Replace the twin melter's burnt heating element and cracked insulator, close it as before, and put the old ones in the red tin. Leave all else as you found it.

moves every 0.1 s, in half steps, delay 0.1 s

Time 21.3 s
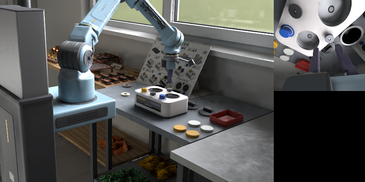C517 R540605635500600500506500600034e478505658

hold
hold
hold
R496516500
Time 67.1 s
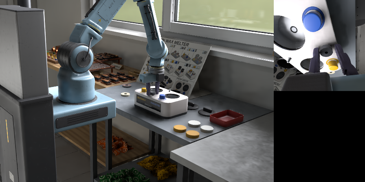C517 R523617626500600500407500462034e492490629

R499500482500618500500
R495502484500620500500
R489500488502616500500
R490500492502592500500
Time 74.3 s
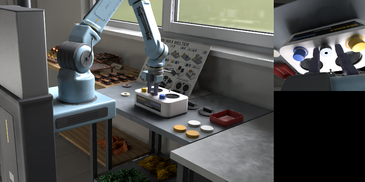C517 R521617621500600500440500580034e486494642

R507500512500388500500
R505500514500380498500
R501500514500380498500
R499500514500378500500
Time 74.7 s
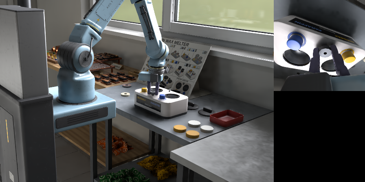C517 R522617623500600500402500521024e489492634

R495500512500378500492
R491498512500380498500
R488498511500380500500
R486498509500380500500
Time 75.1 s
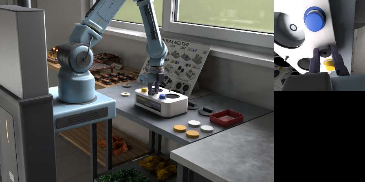C517 R522617626500600500423500436024e492489627

R484498505500380500500
R484498503500382500500
R484498499500380500500
R484498495500382500500
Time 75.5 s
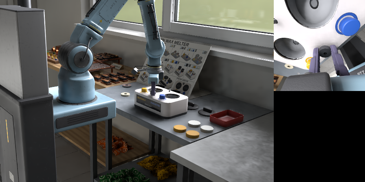C517 R519617627500600500503500400024e494488620

R486498493500382498500
R488498491500380498500
R489498488500380500500
R491498486498382500500
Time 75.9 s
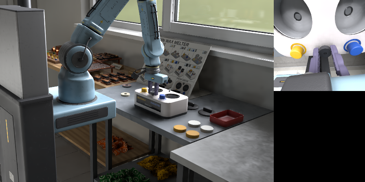C517 R517617626500600500580500440024e497487614

R495498484498380498500
R499498484500378498500
R501498486500380500500
R505498486500382498500
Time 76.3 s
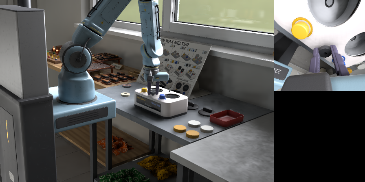C517 R516617624500600500597500525024e499487608

R507498488500380498500
R510496490500380500500
R512496493500384500500
R512494495500386498500
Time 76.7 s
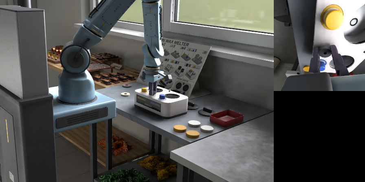C517 R518617622500600500542500591024e503488599

R512494499500392498500
R510492502500394500500
R508492504500406500500e520516451
R504492502500442500500e514512461
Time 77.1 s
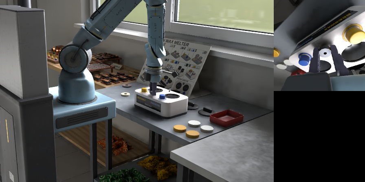C517 R520616622500600500462500592024e508491590

R502498500
hold
hold
R500488500
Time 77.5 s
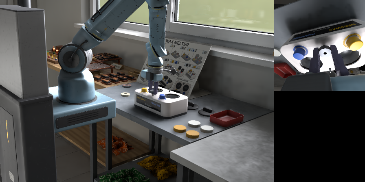C517 R521615622500600500439500580024e509493585

R498472502502504500500
R485454515502526500500
R473448529500552500500
R464468542498570500500
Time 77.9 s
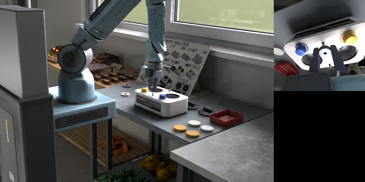C517 R519608624500600500451500587024e502487585

R462496546500578500500
R460512548500580500500
R460514546500578500500
R460516546500580500500
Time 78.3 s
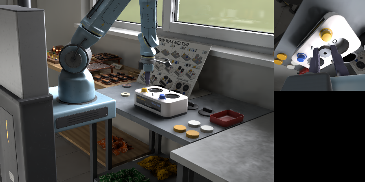C517 R511607634500600500506500600024e498484599

R460518546502580500500
R458520546502582500500
R456520548500586500500
R458522550500586500500
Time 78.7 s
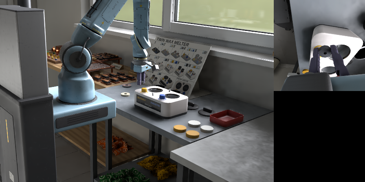C517 R502612644500600500563500578024e492485617

R456524552500590500500
R452528554500594500500
R451534558500600500500
R447540561500604500500
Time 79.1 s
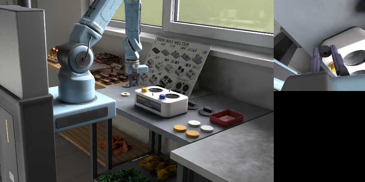C517 R494616654500600500596500529024e486487631

R445544563500610500500
R443546567500616500500
R451550558500600502500
R462556542500572502500
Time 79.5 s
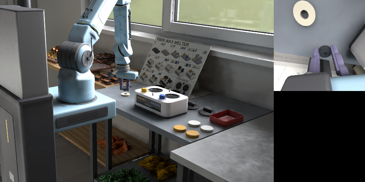C517 R482626668500600500586500449024e474495651

R479550523502544500500
R492536508502518500500
R498522500500504500500
hold
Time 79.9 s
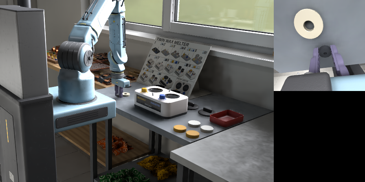C517 R477636674500600500562500422024e471505661

hold
hold
R500500500500500500510
R500500500500500500507
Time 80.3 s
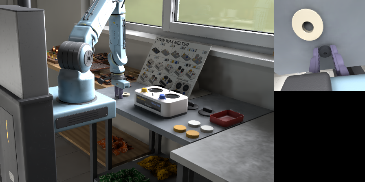C517 R477637674500600500562500422024e471505662

R500498500
R500494500
R498480502
R500464500500500500515
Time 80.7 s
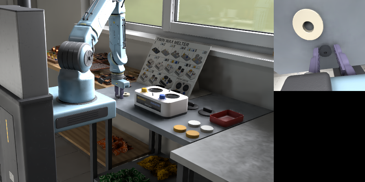C517 R477636674500600500562500422031e471505662

R514446491
R533438478
R552436466
R564442455
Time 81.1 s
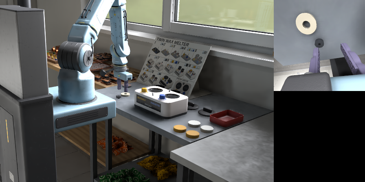C517 R481624671500600500562500422046e470496653

R572454451
R576466448
R580474446
R583478444
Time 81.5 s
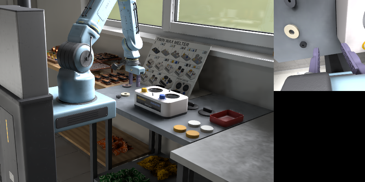C517 R497615660500600500562500422046e478488639

R585480442
R583480442
R583482444
R580486446
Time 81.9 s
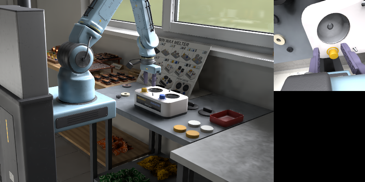C517 R517610646500600500562500422046e490486622

R568492455
R548498466
R527502481
hold
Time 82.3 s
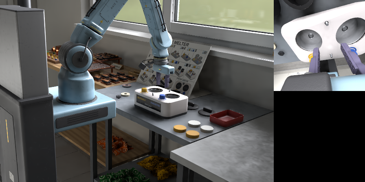C517 R528609638500600500562500422046e495487616

hold
hold
R500526502
R502550502
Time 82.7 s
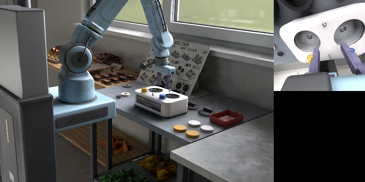C517 R528610638500600500562500422046e495487616

R502552502
R502534500
R502516498
R504506496
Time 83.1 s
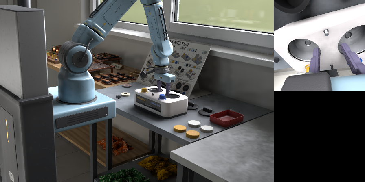C517 R529619638500600500562500422046e502493620

hold
hold
R500500500500500500481
hold
hold
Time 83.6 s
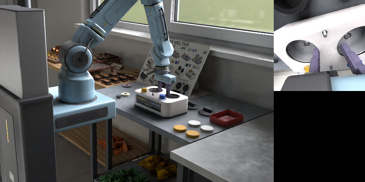C517 R529620638500600500562500422043e502493620

hold
hold
hold
hold
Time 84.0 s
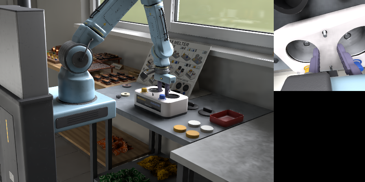C517 R529620638500600500562500422037e502493620

hold
R500484500
R500464500
R500440500
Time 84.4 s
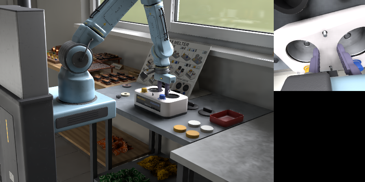C517 R529619638500600500562500422037e501493619

R498424500
R498414500
R498414502
R489424513500508500500
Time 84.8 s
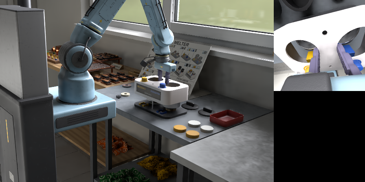C517 R529601638500600500562500422037e489481612

R473440525500518500500
R452468542500528502500
R438496555500538502500
R431512565498544500500
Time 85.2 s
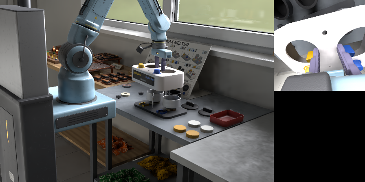C517 R523591643500600501552500414037e481477612

R425516568498546500500
R425518568500546502500
R425520568500548502500
R425520568498548502500
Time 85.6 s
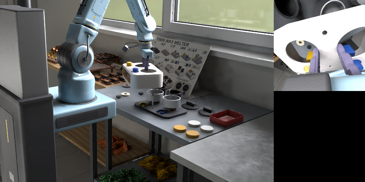C517 R508595657500600500519500402037e473478623

R423520568498548502500
R425518568500548502500
R425518568500546500500
R425518568500546500500
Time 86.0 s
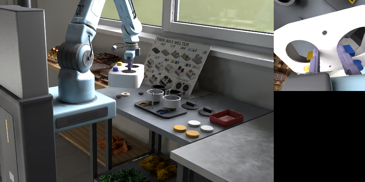C517 R492599672500600500483500402037e464481635

R425518568500548502500
R427518565500548502500
R429522563500544502500
R444536549500534502500
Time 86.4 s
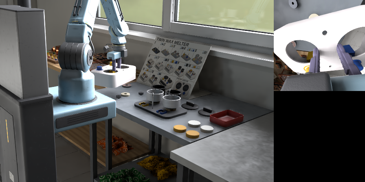C517 R476604687500600500448500414037e451486647

R463550532500522502500
R483552517500510500500
R496546504
R500536500502500502500
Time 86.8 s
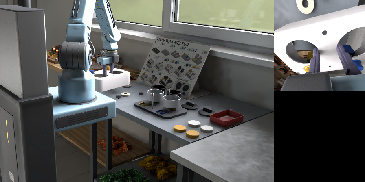C517 R467614695501600499433500425037e445493657

R502524498
R502510498
hold
hold
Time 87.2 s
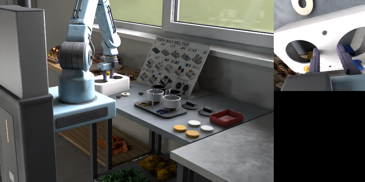C517 R467620695500600500433500426037e448497660

hold
R500506500
R498512500500498500500
R498512500
R500508498
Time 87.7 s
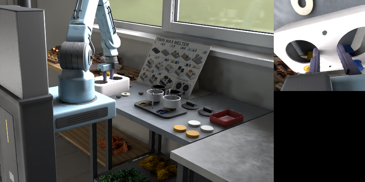C517 R467622695500600500434500425037e448498662

R500506498
R500506500
hold
hold
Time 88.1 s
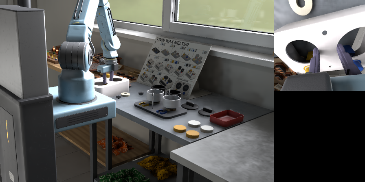C517 R467623695500600500434500425037e448499663

hold
R500502500
R500504500
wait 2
R500504500500500500510
R500504500500500500507
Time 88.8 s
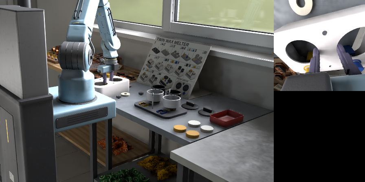C517 R467623695500600500434500425037e448499662

R500502500
R502496500
R502484502
R504472502500498500470
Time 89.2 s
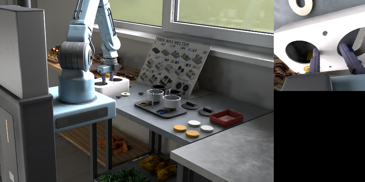C517 R467623695500600500434500425044e448499662

R514456491500490500500
R529448477500476500500
R552462458500460500500
R567482443500446500500
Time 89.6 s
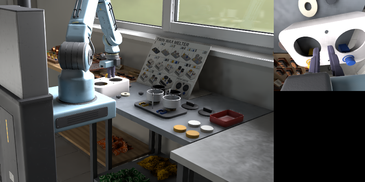C517 R470615693500600500441500420013e450493657

R577494436500440500500
R579496432500436500500
R581498432500434498500
R579498434500436498500e578492446
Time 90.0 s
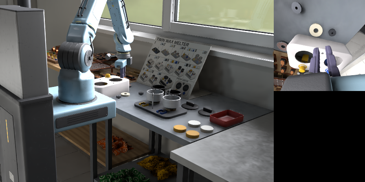C517 R486612680500600500481500402014e466489647

R579496434500436500500
R579496434498436500500
R577498434498438498500
R573502437500440498500
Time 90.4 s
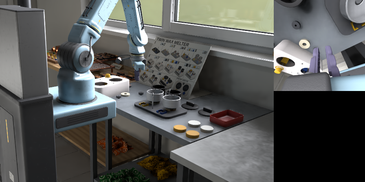C517 R503611665500600500529500404014e482487634

R558512451500454500500
R540522466500468500500
R519516485500484500500
R506506496500494500500
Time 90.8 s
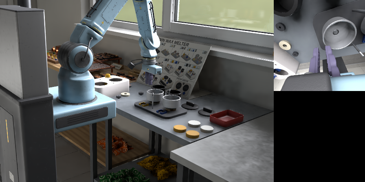C517 R515614654500600500560500420014e493489625

R500500500
hold
R500502500
R502520502
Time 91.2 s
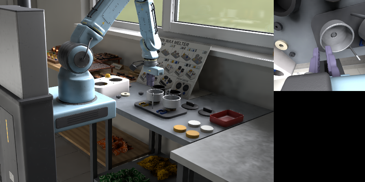C517 R516615653500600500563500422014e494490625

R502538502
R502546502
R502542500
R502526498
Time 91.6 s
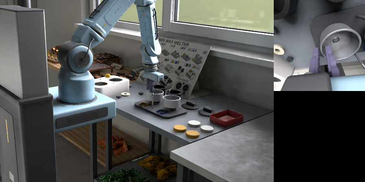C517 R516622654500600500563500422014e497495629

R502508496
hold
R502500500
R502500500500500500486
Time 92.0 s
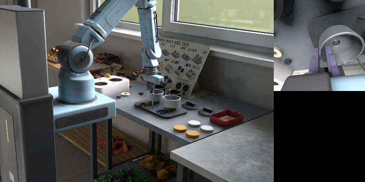C517 R517624653500600500563500422014e499497631

R500500500
hold
R500500500
hold
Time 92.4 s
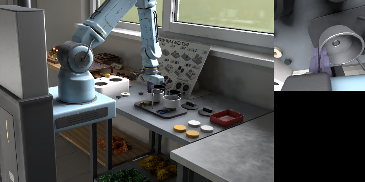C517 R517624653500600500563500422004e499497631

hold
hold
hold
R500488500
R498474502
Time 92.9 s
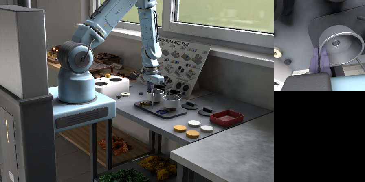C517 R517624653500600500562500422003e499497631

R487456515
R472450533
R456476552
R445512565
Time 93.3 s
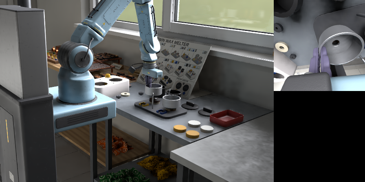C517 R513616658500600500562500422003e492491631

R439540573
R439550571
R453554556
R468554536
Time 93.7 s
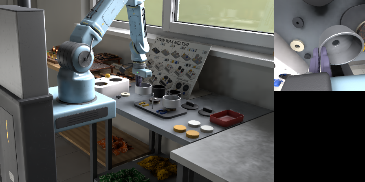C517 R502623672500600500563500422003e487497643

R485546517
R496532506
R500514500
hold
